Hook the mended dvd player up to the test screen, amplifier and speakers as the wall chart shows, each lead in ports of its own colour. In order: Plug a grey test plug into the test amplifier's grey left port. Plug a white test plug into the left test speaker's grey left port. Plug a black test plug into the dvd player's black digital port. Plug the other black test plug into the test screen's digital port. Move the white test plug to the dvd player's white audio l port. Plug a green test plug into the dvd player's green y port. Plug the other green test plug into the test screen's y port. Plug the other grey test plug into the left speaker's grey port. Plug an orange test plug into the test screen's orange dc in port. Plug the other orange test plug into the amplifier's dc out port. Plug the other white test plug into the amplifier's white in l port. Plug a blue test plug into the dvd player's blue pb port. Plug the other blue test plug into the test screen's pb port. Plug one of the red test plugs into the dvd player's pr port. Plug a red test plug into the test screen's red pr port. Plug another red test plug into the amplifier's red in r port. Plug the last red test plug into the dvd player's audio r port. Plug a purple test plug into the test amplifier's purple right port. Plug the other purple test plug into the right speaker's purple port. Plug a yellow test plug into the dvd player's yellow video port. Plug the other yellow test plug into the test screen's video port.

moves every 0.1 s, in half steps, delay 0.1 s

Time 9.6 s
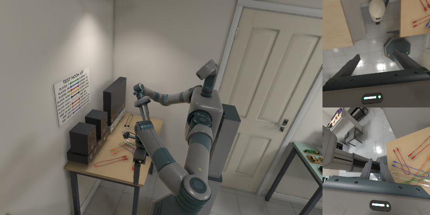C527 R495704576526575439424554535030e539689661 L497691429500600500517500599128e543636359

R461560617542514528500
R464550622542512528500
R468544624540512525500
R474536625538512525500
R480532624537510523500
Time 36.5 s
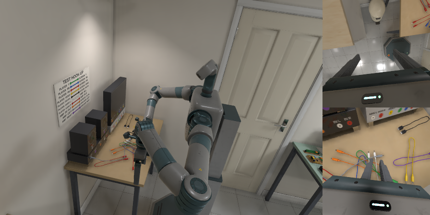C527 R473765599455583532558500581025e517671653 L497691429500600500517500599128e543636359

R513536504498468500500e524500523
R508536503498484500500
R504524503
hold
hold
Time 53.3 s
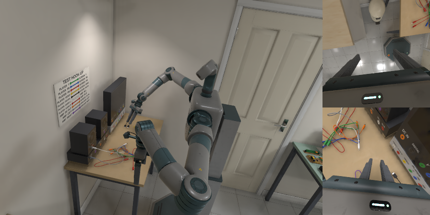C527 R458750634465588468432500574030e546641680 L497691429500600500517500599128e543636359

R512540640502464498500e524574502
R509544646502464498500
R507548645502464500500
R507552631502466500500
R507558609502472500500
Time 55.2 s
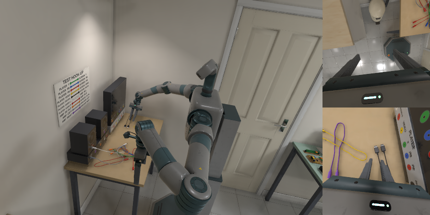C527 R460771677481590460410500544030e539667671 L497691430500600500517500599128e543635359

R503488496498500502500
R503482496493502503500
R502488498493502505500
R504502499493502505500
R504508499495502503500
hold
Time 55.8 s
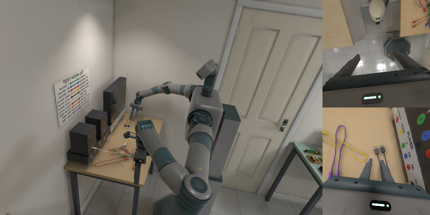C527 R460771677478587457411500545030e540668671 L497691430500600500517500599128e543635359

hold
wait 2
R502492500
R502486500
R502492500
R502504498
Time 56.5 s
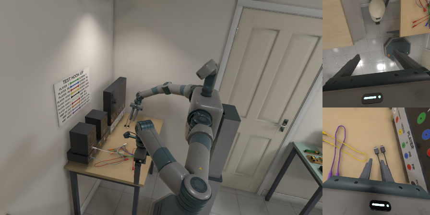C527 R460770677478587456411500546030e540668672 L497691430500600500517500599128e543635359

hold
hold
hold
hold
hold
R502490500
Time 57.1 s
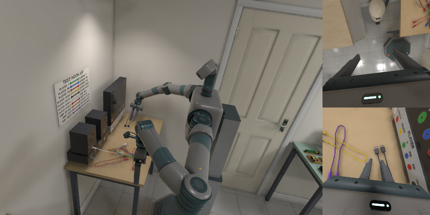C527 R460771676478587456411500546030e540669671 L497691430500600500517500599128e543635359

R502486500
R502492500
R502504498
R502508498
hold
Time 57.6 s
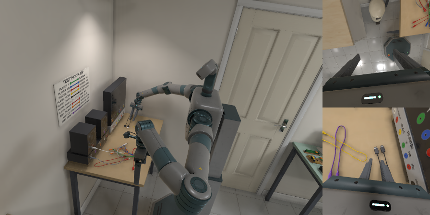C527 R460771676478587456411500545030e540669671 L497691430500600500517500599128e543635359

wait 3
R502496498 L502500498
Re496500501 L502508498e496512501
Re499502506 L502518500e494522501
Re504506511 L502528500e494532501
Re510510514 L502534500e494540501
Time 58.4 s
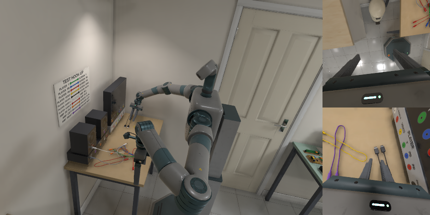C527 R460771677478587456411500546030e540669672 L497693430500600500517500599128e543638359

Re512514514 L502540498e496544501
R502496498e512516514 L502544498e496548501
Re510518514 L502544498e496546501
Re508518510 L502540498e496544501
R502498498e505516507 L502534500e496536501
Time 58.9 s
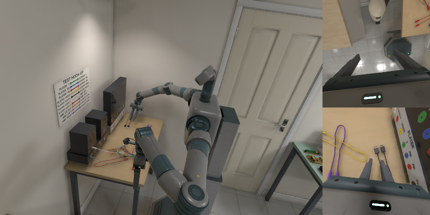C527 R460771676478587456411500546030e544672676 L497702430500600500517500599128e543647359

R502500498e501514504 L502524500e496528501
hold
hold
hold
L502500498
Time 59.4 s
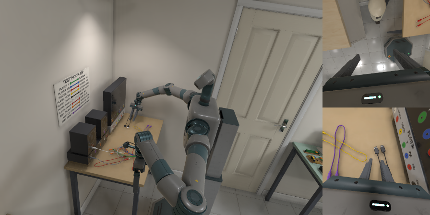C527 R460771676478587456411500546030e545673677 L497706430500600500517500599128e543650359

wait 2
R499500494500492500484
R494502489500482500500
R487506481500472500500
R483510479500466500500
R482512477500462500500
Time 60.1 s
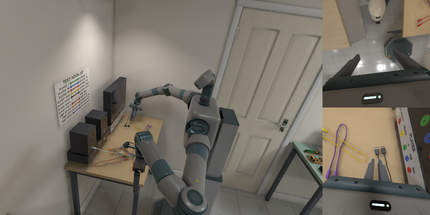C527 R458772674484587454406500533014e538676673 L497706430500600500517500599128e543650359

R482514475502460500500
R484522473502464500500
R488532474502472500500
R496536479500482498500
R500532486
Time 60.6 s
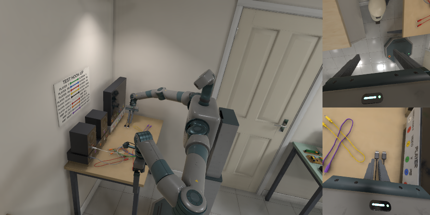C527 R455777670494587451401500512014e524684660 L497706429500600500517500599128e543650359

R501520492
hold
hold
hold
hold
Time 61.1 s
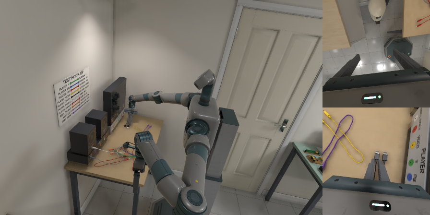C527 R455780669496587451400501509014e520687656 L497706429500600500517500599128e543650359

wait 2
R503498496502500502497
hold
R505498497500500500497
hold
R502498498500500500497
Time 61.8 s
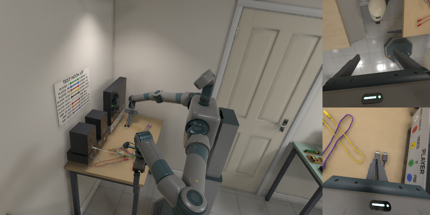C527 R455781668496587452400500509006e521687657 L497706430500600500517500599128e543650359

hold
hold
hold
hold
hold
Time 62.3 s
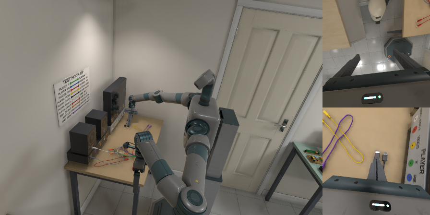C527 R454780669496587452400500509002e522686657 L497706429500600500517500599128e543650359

hold
hold
R504492499
R504484499
R504480501
R502482498
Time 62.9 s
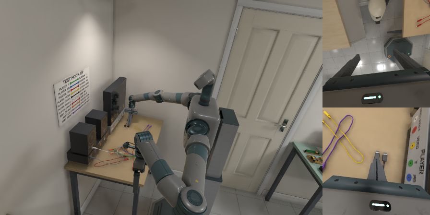C527 R454779669496587452400500509002e523685659 L497706429500600500517500599128e543650359

R504490499
hold
hold
hold
R504482499
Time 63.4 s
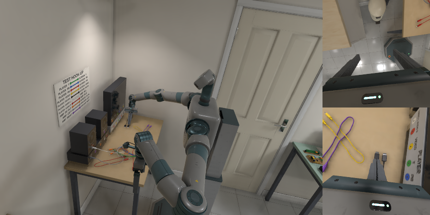C527 R455778669496587452400500509002e524684660 L497706429500600500517500599128e543650359

R507472497
R517484497
R527506497
R525526496
R516530499
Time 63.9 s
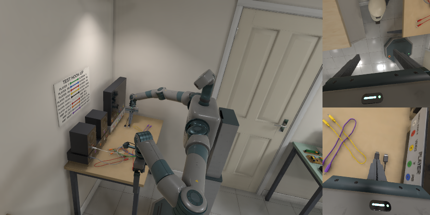C527 R458777668496588452400500509002e529681665 L497706429500600500517500599128e543650359

R507522497
hold
hold
R502500498
hold
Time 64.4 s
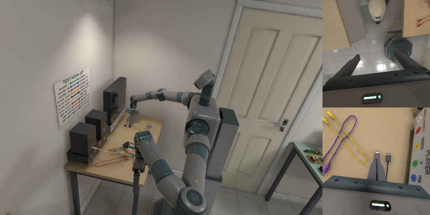C527 R458780668496587452400500509002e528683664 L497706429500600500517500599128e543650359

hold
hold
hold
hold
R502500498500500500528
hold
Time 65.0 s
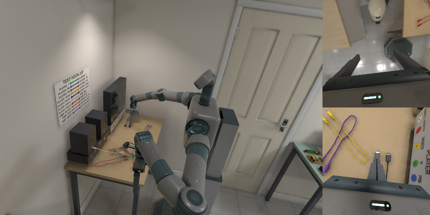C527 R458780668496587452400500509002e528684663 L497706429500600500517500599128e543650359

hold
hold
hold
R500496500
R501490504
R502480511
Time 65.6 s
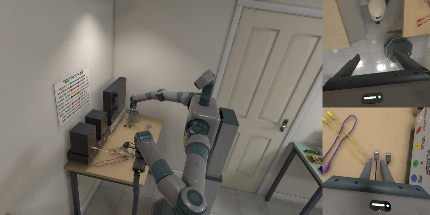C527 R458780668496587452400500509030e528684663 L497706430500600500517500599128e543650359

R506462523
R510444536
R517430542502500500500
R526426537506500499500
R524446525508500499500
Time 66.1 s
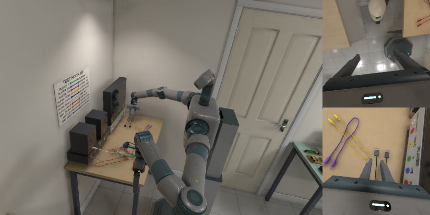C527 R460770675496588453400500509030e531677668 L497706430500600500517500599128e543650359

R503482517508500499500
R488514510
R485532503
R492530499
hold
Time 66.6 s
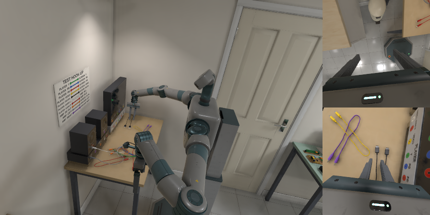C527 R459771678496590456400500509030e529678666 L497706430500600500517500599128e543651359

hold
hold
hold
hold
hold
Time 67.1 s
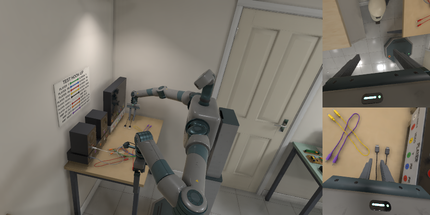C527 R459772677496590456400500509030e529678666 L497706430500600500517500599128e543650359

R501502484500496500500
R502504468500492500500
R501508449500488500500e498490502
R499512439500486500500
R499522437500486500500
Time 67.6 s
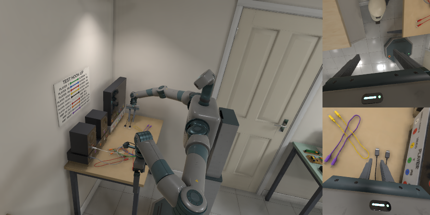C527 R459773671499590456400500503030e529677667 L497706430500600500517500599128e543651359

R499532445500488500500
R501534462
R502530478
R504520490
hold
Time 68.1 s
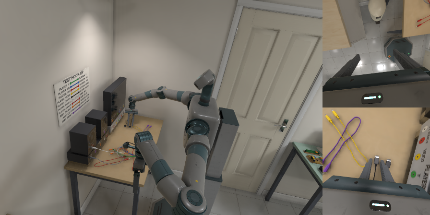C527 R459780663501590456400501498030e528679665 L497706430500600500517500599128e543651359

hold
hold
hold
R500498498500500500470
hold
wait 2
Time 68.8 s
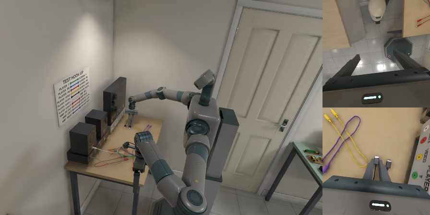C527 R458780663501590456400501498018e528680665 L497706429500600500517500599128e543651359

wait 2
R504488501
R504472501
R502444500
R500416498500502500500
R501388496498508500500
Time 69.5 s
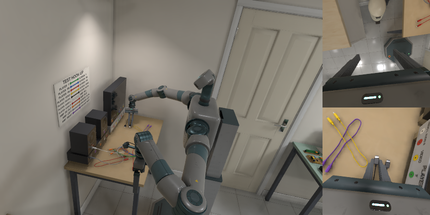C527 R458773663501590456400500499018e530675668 L497706430500600500517500599128e543651359

R499364492496516501500
R498348487492524501500e556418542
R495342483490532500500e558418539
R493340481487536502500e559424535
R491342480487538502500 Le496502501
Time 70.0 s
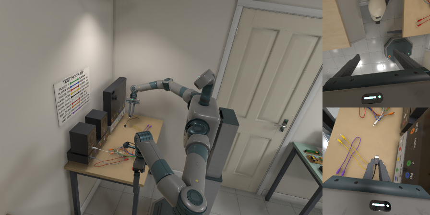C527 R457743661492588453401500517018e542658678 L497706430500600500517500599128e543650359

R491342482487538502500
R491342484487536502500
R488340486489536504500e546446516
R488340486489536504500e545442512
R488340488491534505500
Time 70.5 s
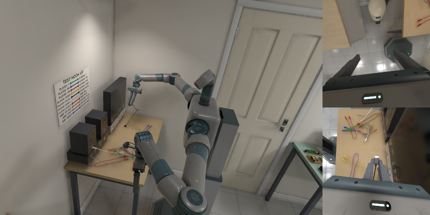C527 R454710658477584451410500543018e554646683 L497706430500600500517500599128e543650359

R486340489491532505500
R485338491491532505500
R483340493491532507500
R485342493493530507500
R485346495493530507500e509448493
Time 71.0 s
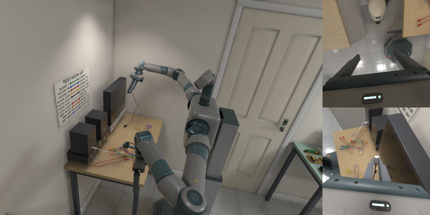C527 R451677656462580453422500563018e560636683 L497706430500600500517500599128e543651359

R487358496495528505500
R489374496495524505500
R490400496497518504500
R492424497497514504500
R496450497
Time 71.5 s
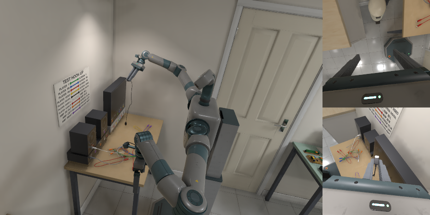C527 R448653655453577457433500574018e561627682 L497706429500600500517500599128e543651359

hold
hold
hold
hold
hold
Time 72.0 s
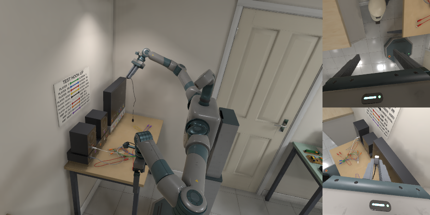C527 R447650655451577458435500576018e560626681 L497706430500600500517500599128e543651359

hold
hold
hold
hold
hold
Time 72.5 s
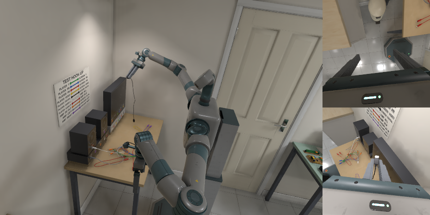C527 R447650655451577458435500576018e560626681 L497706430500600500517500599128e543651359

hold
hold
hold
hold
hold
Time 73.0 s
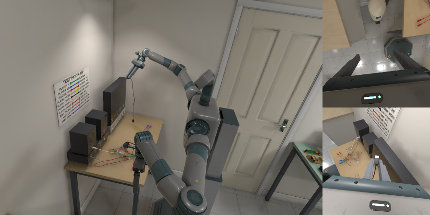C527 R447650655451577458435500576018e560626681 L497706430500600500517500599128e543651359

hold
hold
hold
hold
hold
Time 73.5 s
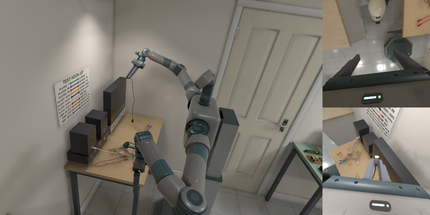C527 R447650655451577458435500576018e560626681 L497706430500600500517500599128e543651359

hold
hold
hold
hold
hold
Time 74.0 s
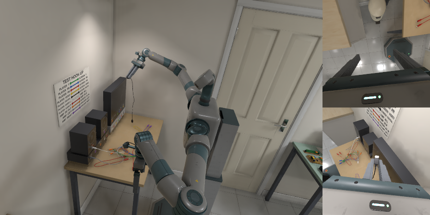C527 R447650655451577458435500576018e560626681 L497706430500600500517500599128e543651359

hold
hold
hold
hold
hold
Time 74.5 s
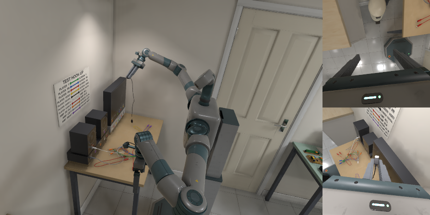C527 R447650655451577458435500576018e560626681 L497706430500600500517500599128e543651359

hold
hold
hold
hold
hold
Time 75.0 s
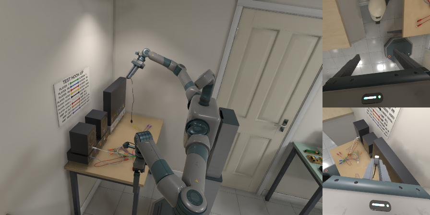C527 R447650655451577458435500576018e560626681 L497706430500600500517500599128e543651359

hold
hold
hold
hold
hold
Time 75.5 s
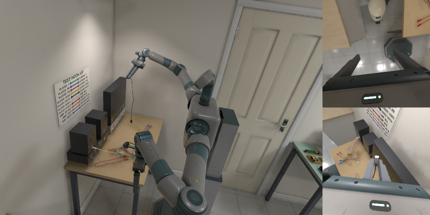C527 R447650655451577458435500576018e560626681 L497706430500600500517500599128e543651359

hold
hold
hold
hold
hold
hold
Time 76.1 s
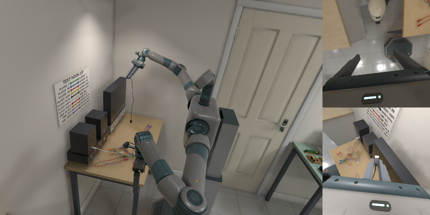C527 R447650655451577458435500576018e560626681 L497706430500600500517500599128e543651359

hold
hold
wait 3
R505496497500510500500
R508496491500520500500
R515498482500540498500
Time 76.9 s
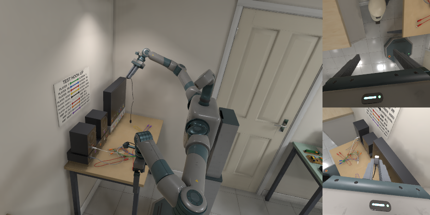C527 R447650655450577459437500577018e562627682 L497706430500600500517500599128e543651359

R523498476503558496500
R526498468503574496500
R529496464503582494500e525474498
R529496462501586494500e504456489
R529498462499588492500e479442478
